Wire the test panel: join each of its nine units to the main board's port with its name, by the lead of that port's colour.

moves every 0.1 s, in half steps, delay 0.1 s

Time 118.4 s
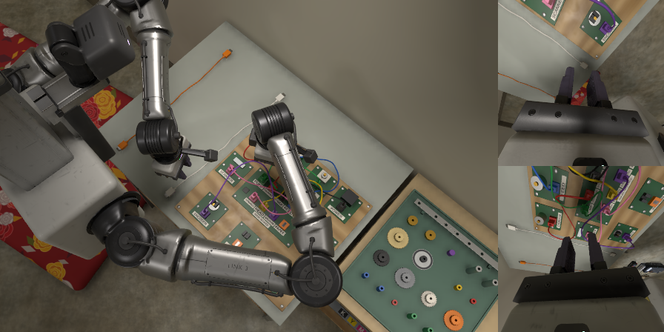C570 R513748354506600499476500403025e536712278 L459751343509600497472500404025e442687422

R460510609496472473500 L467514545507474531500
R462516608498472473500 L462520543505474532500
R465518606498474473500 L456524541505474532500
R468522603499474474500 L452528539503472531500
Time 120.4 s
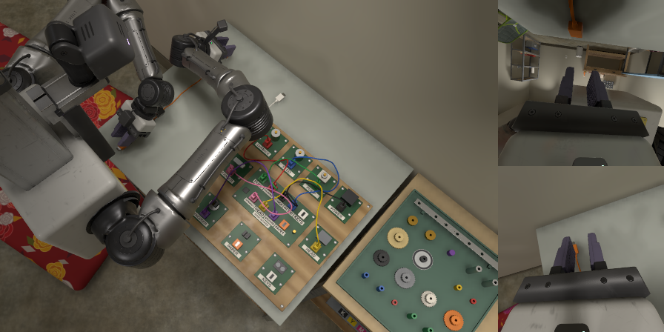C570 R488775451566555552562501421025e502718363 L411777372436556448563500422025e406725464

R492536531514480486500 L490526513485480518500
R499526513511486489500 L498518506489486511500
R502516505507490494500 L501512503493492506500
R502506501 L502506501497496503500
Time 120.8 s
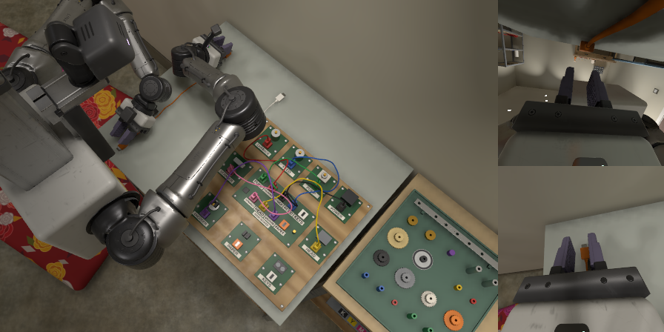C570 R486781457563543564571500430025e498725366 L409782375437544435572500430025e395734468

hold
hold
hold
R501512498501500498500 L500510500
R503522499501498498500 L500522500
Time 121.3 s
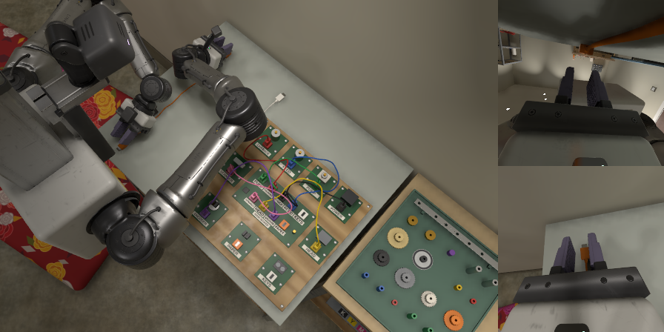C570 R487782457562543566572501431025e499726366 L409783375438542434573500431025e394736468

R501530498 L500528500
R501530498 L498528499500498500500
R500528500 L500524500
R500520500 L499520502
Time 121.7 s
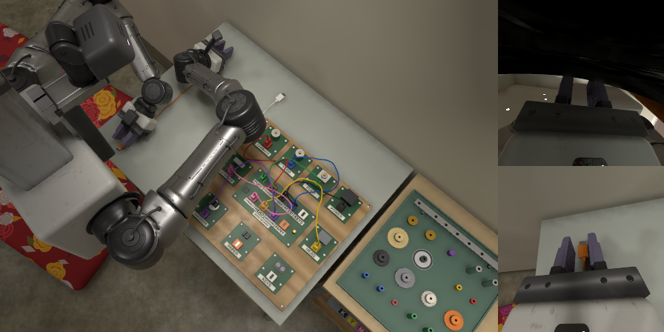C570 R487788456562542566573500431025e498730366 L409788375438542434573500432025e393740468

R500512500
L500504500
hold
R500500500498500499475 L500500500500500500475
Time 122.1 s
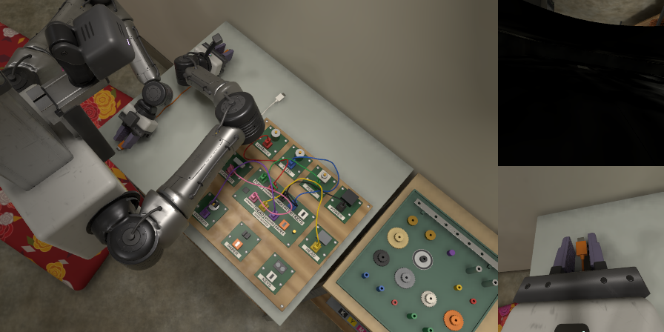C570 R487790456562542566573500431025e498731366 L409790375438542434573500432025e393740468

hold
hold
hold
hold
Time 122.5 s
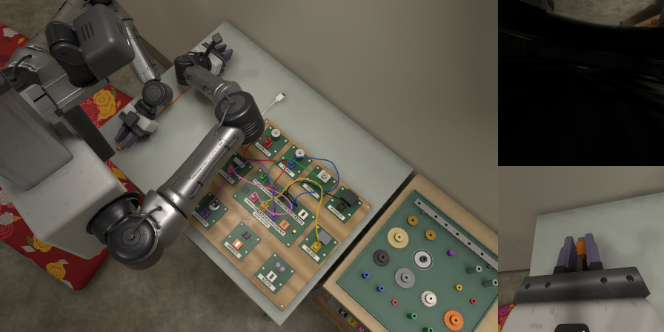C570 R487790456562542566573500431017e498731366 L409790375438542434573500432018e393740468

hold
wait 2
R500494500499502502500 L500494500503502497500e509486499
R503486499496504505500 L503488499506506496500
R505474493491510512500 L507474498510512491500
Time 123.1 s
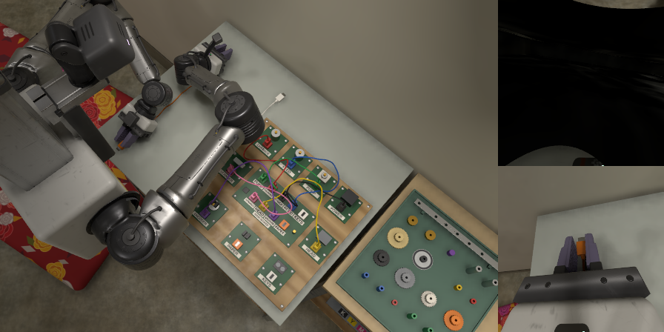C570 R487789456562544565572500431017e498730366 L409789375438545436572501431017e395738468

R510462487487516516500 L514464497514516486500
R514450475485520522500 L527452496518520481500
R518444464482522523500 L539446494521524478500
R523446451481522527500e532452474 L549444491522524476500
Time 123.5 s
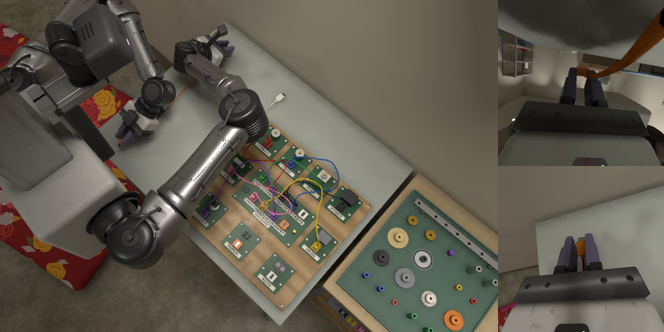C570 R489780452563559551562502422017e502723364 L414780374436559451562501422017e406727465

R526450446483524528500 L554448489520524476500
R529454443485524528500 L556454488520524476500e569422454
R530460441486524529500 L559458487518526475500
R532466440488522530500 L562464484517526472500
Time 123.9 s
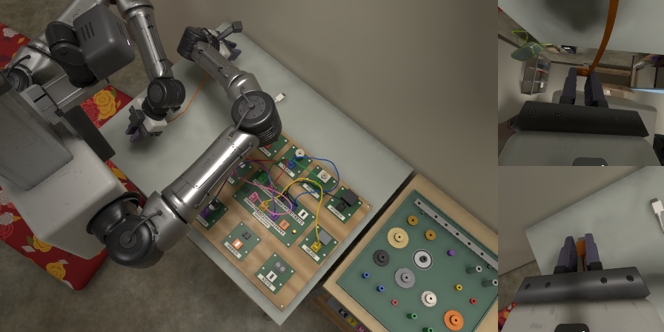C570 R495770440556576534548504412017e510715356 L426770372442576471548504412017e420711456

R533472438488522530500 L562470484515526472500
R533472438489522532500 L562470484515526472500
R533474438489522532500 L564472484514524471500
R533474438492522531500 L567472483512524470500
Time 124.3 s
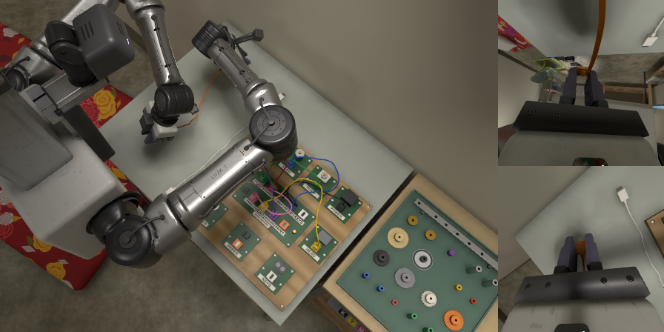C570 R501765429544587522535506406017e516714348 L437764369452587488534506406017e427703448

R532474435495522530500 L567474481512526470500
R532474435497522531500 L567472481510526469500
R532476435496522533500 L569474482508526469500
R532476435496522533500 L571474483508526469500
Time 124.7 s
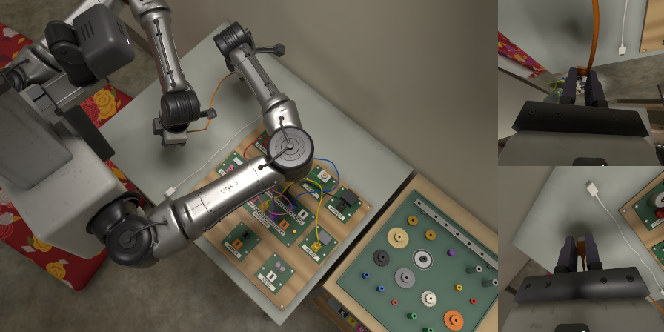C570 R507759416526596513518509402017e525714336 L451759365471596502518507402017e434694439

R532476435498520532500 L571476483508526469500e513466460
R533478433501520530500e529504426 L572476481504526467500
R533480433503520531500e528506418 L573478479502526467500
R533482433503520531500e524506417 L573482479502526468500
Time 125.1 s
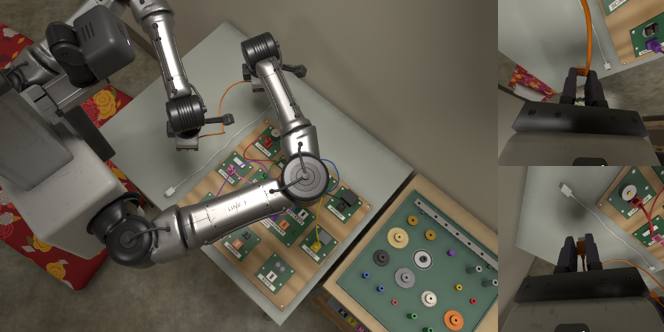C570 R515754400503599511499511401017e533715317 L467753361498600509499509400017e437687429

R534488434503520531500 L573488477502526468500
R534492434505520532500 L573494477500528468500
R536496437507520531500 L574498475497528469500
R536502437508520529500 L572502475497526469500
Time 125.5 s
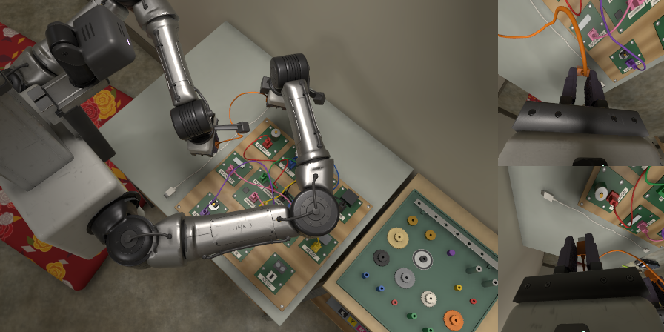C570 R522752387483597516482513402017e537719299 L483752356521597508482512402017e440687425

R535504438508518529500 L570504476495526468500
R532504446509516527500 L563504477496524473500
R526502454509514521500 L554502483494520476500e509512495
R519500469508510514500 L539502487496514483500
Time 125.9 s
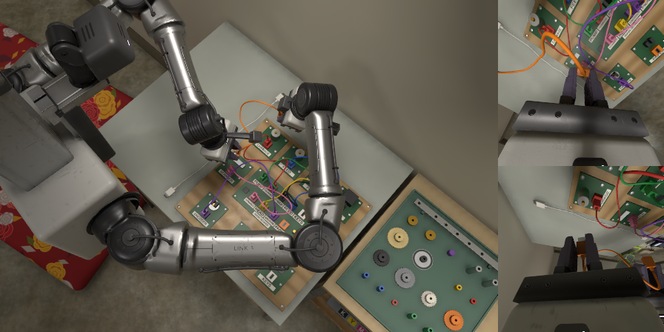C570 R528753376468592524469514406017e537724284 L496752352540592500468514406017e443691423

R512500479505506510500 L524500492497510490500
hold
L503498499499502497500
L500500500
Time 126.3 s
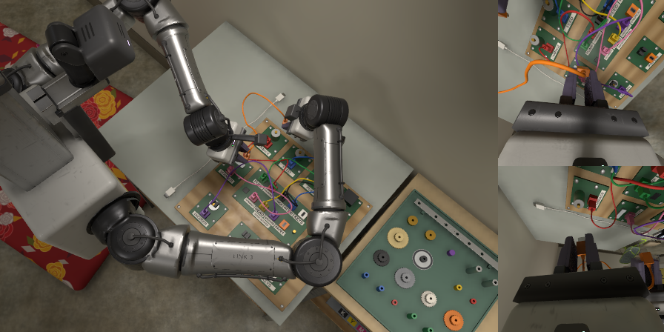C570 R530752373464589527465514407017e537725281 L499752350544590497465514407017e443691423

R500500500
hold
hold
B499500492
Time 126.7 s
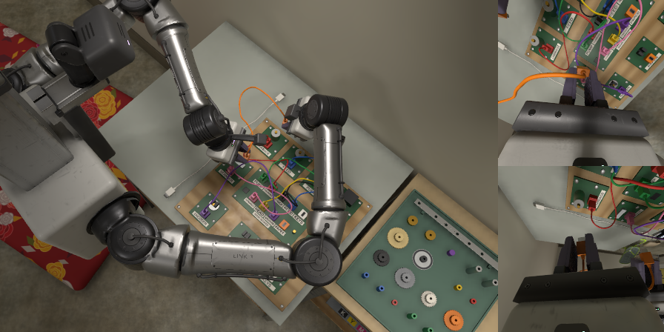C570 R530752373465590527465514407017e537725281 L499752350545589496465514407017e443691423

B496500478
B493499461
B490499446
B488498434
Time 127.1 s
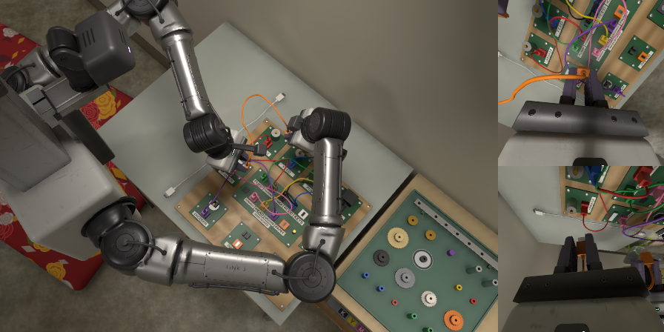C570 R532752359467590530457514411017e530725266 L499752339544589492456514411017e451692417

B488497428
B488497427
B488497431
B490496440
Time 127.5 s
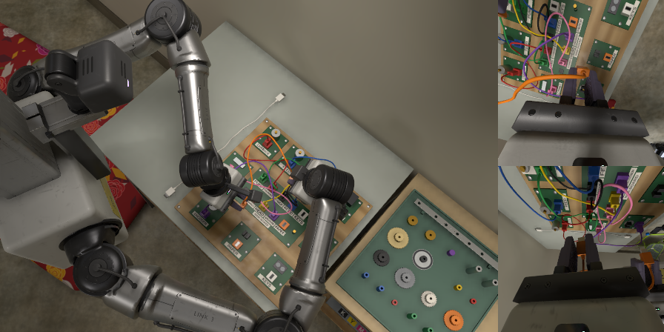C570 R532752330473590536441514420017e516725243 L496752317542589484441514421017e461691404

B492496452
B495498467
B498499485
hold
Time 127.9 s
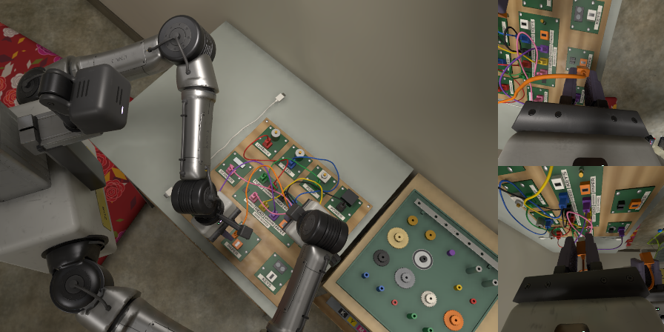C570 R530753310478590539432514428017e500725222 L492752301540589479431514429017e470691390

hold
hold
hold
hold
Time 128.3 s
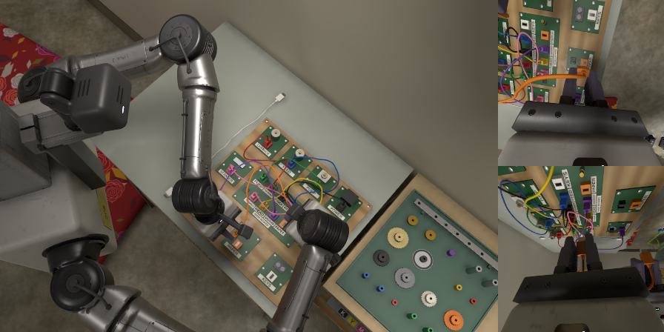C570 R530752311478590539432514428017e500725223 L493752302540589479432514428017e470691391

hold
hold
R502518496 L500518500
R504536492 L498536498
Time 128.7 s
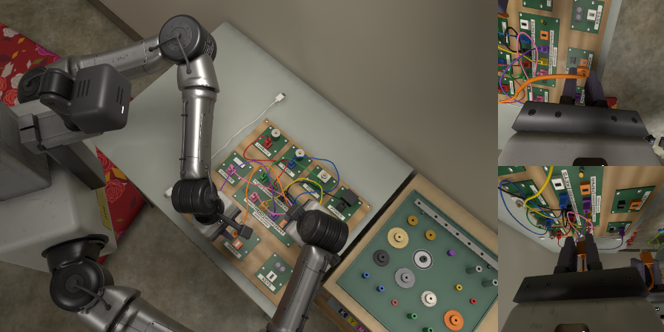C570 R530753311478590539432514428017e500725223 L493752302540589479432514428017e470691391

R508552492 L498550500
R510554494500502500500 L500556502
R508562500 L504562504
R502566504 L504568504
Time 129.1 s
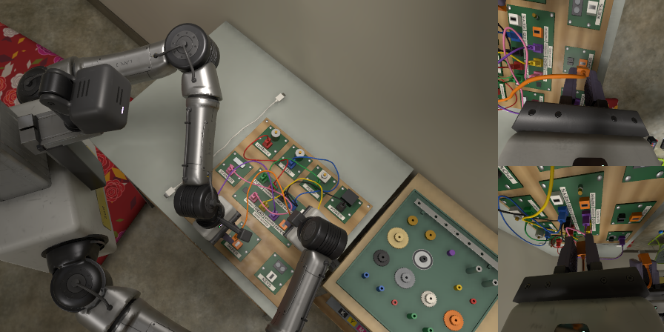C570 R532765309478590539432514429017e499731222 L493765302540589479431514429017e472699390

R492574510e498526502 L502572502e510538488
R486576512 L500574502
R488562508 L500562500
R494542504 L500542500
